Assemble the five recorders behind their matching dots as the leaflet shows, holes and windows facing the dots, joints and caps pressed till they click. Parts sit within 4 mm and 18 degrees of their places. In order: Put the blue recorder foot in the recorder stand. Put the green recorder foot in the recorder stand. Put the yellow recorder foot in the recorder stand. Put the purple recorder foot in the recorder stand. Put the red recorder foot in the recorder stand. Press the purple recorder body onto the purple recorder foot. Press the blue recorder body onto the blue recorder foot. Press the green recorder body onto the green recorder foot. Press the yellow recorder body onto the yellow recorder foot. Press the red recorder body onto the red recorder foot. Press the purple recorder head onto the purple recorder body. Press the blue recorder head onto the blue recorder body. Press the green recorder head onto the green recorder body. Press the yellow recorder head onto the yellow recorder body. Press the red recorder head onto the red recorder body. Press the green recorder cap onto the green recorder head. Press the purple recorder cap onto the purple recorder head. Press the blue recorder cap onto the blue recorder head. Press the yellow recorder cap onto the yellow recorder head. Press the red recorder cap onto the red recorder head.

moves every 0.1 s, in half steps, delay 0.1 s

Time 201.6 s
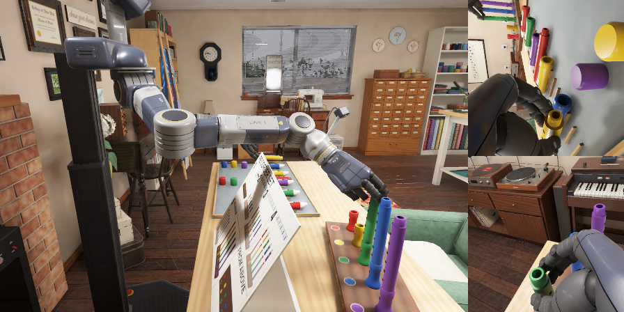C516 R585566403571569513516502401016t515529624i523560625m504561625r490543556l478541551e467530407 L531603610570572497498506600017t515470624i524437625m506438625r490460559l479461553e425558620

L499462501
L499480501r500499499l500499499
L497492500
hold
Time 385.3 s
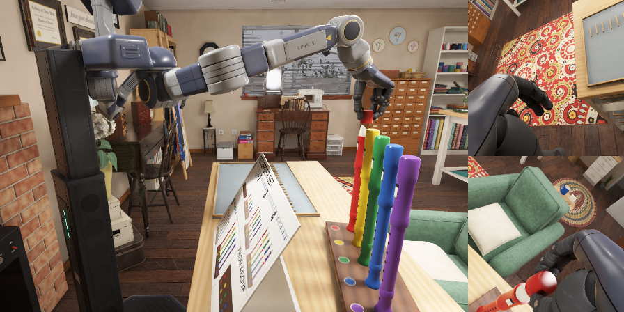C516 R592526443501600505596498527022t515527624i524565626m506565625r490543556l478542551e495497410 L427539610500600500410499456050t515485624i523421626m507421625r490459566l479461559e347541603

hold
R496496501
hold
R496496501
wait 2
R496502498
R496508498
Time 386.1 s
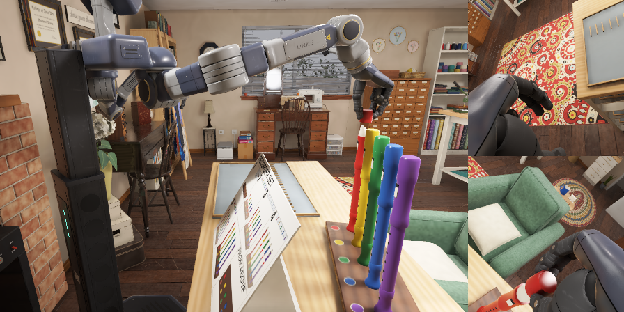C516 R592526443501600505596498527022t515527624i524565626m506565625r490543556l478542551e495496410 L427539610500600500410499456050t515485624i523421626m507421625r490459566l479461559e347541603

R496514498499498499500
R496520498
R496522498
R497522500
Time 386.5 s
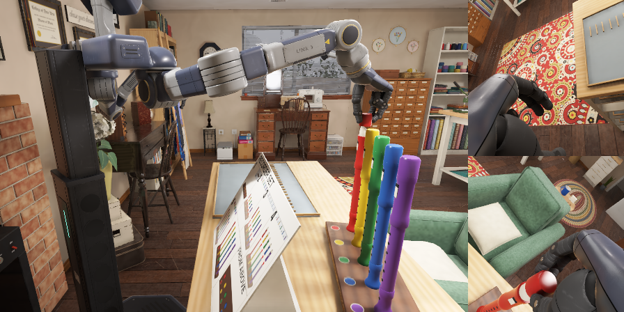C516 R592529443501600504596498528022t515527624i524565626m506565625r490543556l478542551e495498410 L427539610500600500410499456050t515485624i523421626m507421625r490459566l479461559e347541603

R497520500
R497518500
hold
R496500498
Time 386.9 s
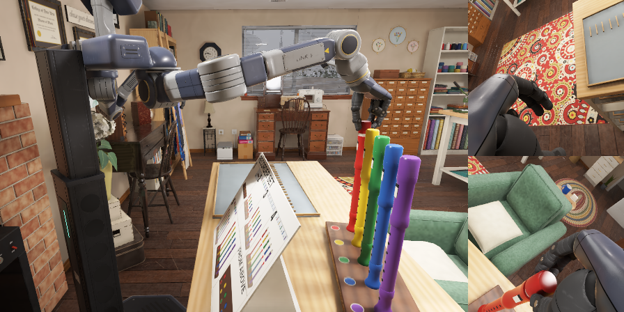C516 R592534443501600504596498528022t515527624i524565626m506565625r490543556l478542551e494501409 L427539610500600500410499456050t515485624i523421626m507421625r490459566l479461559e347541603

R496498498
hold
Rt504526491i497484494m500488495
R497500500t504530489i497482493m500487494
R497504500m500486494e501494501
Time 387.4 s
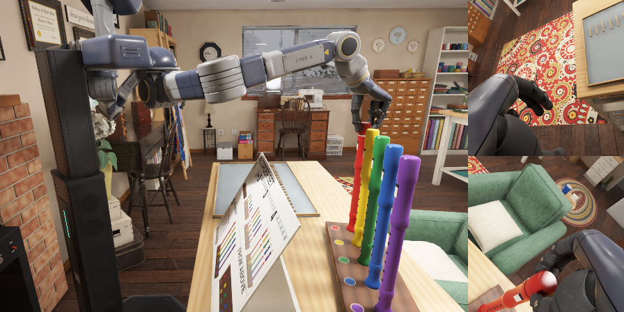C516 R592535443501600504596498528022t515527624i524564626m506565625r490543556l478542551e494501409 L427539610500600500410499456050t515485624i523421626m507421625r490459566l479461559e347541603

R497510500t504531488
R497510500
R496516498
R499520499
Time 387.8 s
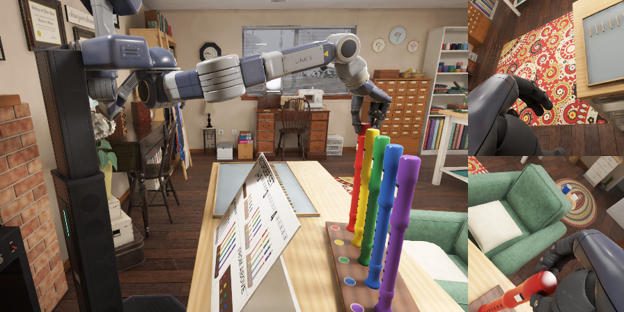C516 R592535443502600504596497528022t515527624i525564625m507565625r490543556l478542551e494501408 L427539610500600500410500456050t515485624i523421626m507421625r490459566l479461559e348541603

R499522499
R499522499
R500524497
R500522497
R499514496500500503500
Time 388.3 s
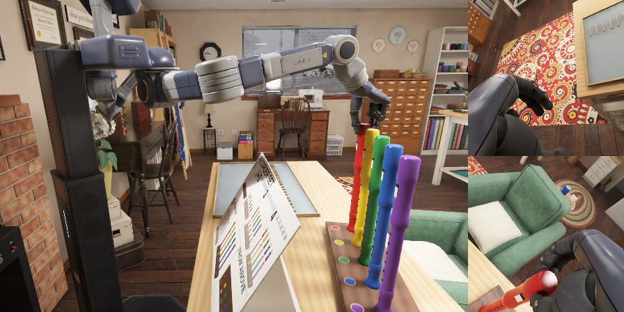C516 R592536443503600504596496528022t515527624i525564625m507564624r490543556l478542551e494502408 L427539611500600500410500456050t515485624i523421626m507421625r490459566l479461559e348541603

R499506496
R500500497
R499496499
R496492498
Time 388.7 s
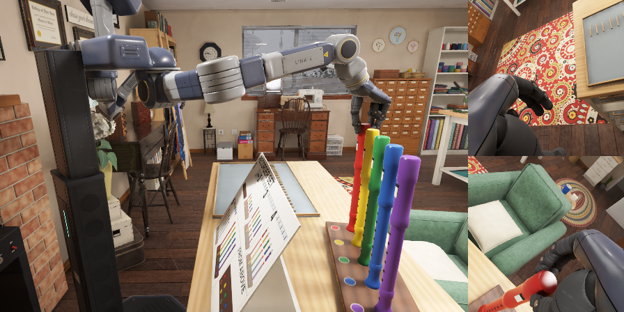C516 R592536443501600504596497528022t515527624i525564625m507564624r490543556l478542551e494502409 L427539610500600500410499456050t515485624i523421626m507421625r490459566l479461559e348541603

R496488498t503529490i497485496m499489496
Rt502523493i497488497m499491497
hold
hold
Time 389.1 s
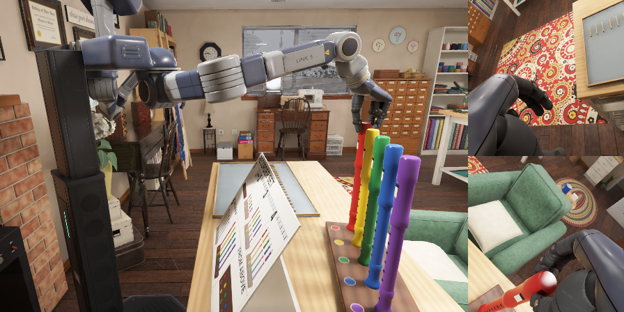C516 R592535443501600504596498528022t515527624i525564626m506565625r490543556l478542551e494501409 L427539610500600500410499456050t515485624i523421626m507421625r490459566l479461559e348541603

Ri498487496
Rt502517495i499490497m500493497
R496502501t501506499i499497499m500497499
R494504500t500499500i499501500m500501500
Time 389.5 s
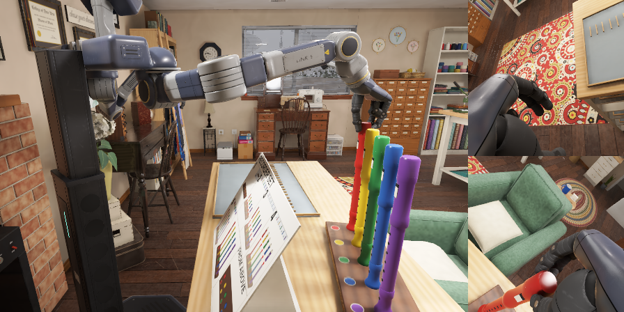C516 R592535443501600504596498528023t515527624i524564626m506565625r490543556l478542551e494501409 L427539610500600500410499456050t515485624i523421626m507421625r490459566l479461559e347541603

R496502498t500498500i499502500m500502500
R497498500t500497500i500503500m500503500
R497496500t500497500i500504500m500504500
R497490500t500490499i500512499m500511500r500498504l500498504
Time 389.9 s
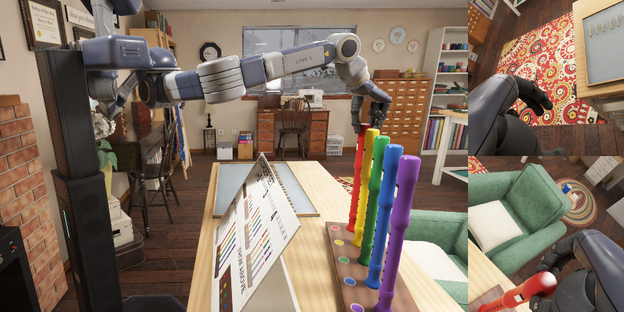C516 R592535443501600504596498528028t514524625i524567626m506567625r490543556l478542551e494502409 L427539610500600500410499456050t515485624i523421626m507421625r490459566l479461559e347541603

R497470500t500486499i500517499m500516500r500499503l500499503
R494450503t501489500i500513500r500498507l501498505e503470509
R474446516499496501500i500506500l500500503e494464503
R455454532494488503500r500500504l500500503e490468498
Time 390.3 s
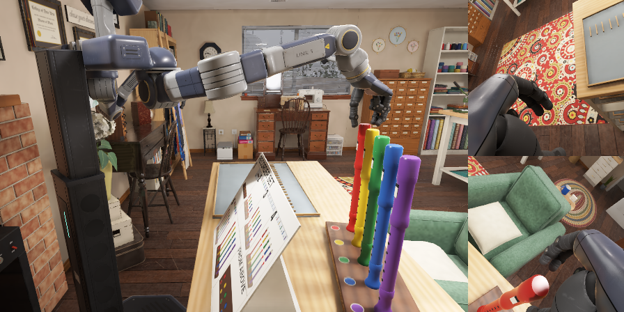C516 R592530443501600504596498528057t515511624i524583625m506583625r490541560l478540555e494498409 L427539610500600500410499456050t515485624i523421626m507421625r490459566l479461559e348541603

R448478544486476505500r500500502l500500502
R448502556477464508500r500500502e510494510
R451512561474458508500e521508516
R453516564473458507500l501500501
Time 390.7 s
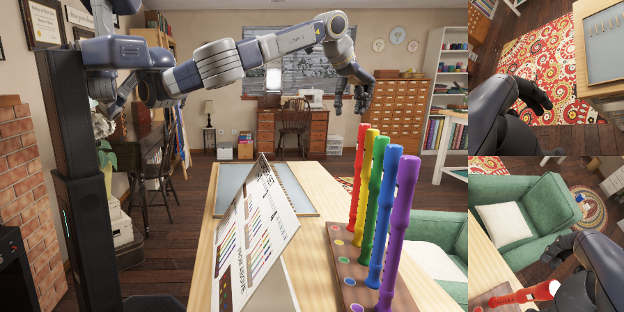C516 R582525452498600494590505544060t515509624i524584625m506585625r490540565l478540558e493494410 L427539610500600500410500456050t515485624i523421626m507421625r490459566l479461559e347541603

R455518566472458505500
R452518568473458504500
R455520571472458502500l500499501e532510530
R459522573472460499500e536508538
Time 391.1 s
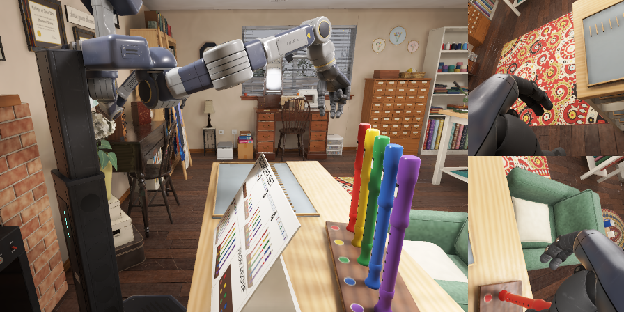C516 R572529466499596472571520568060t515509624i524584625m506585625r490540566l479540559e498494414 L427539610500600500410499456050t515485624i523421626m507421625r490459566l479461559e348541603

R467522570475464499500e530498537
R475520563479470498500e533500543
R485516551484480498500e530516537
R494512534490488498500e525516532
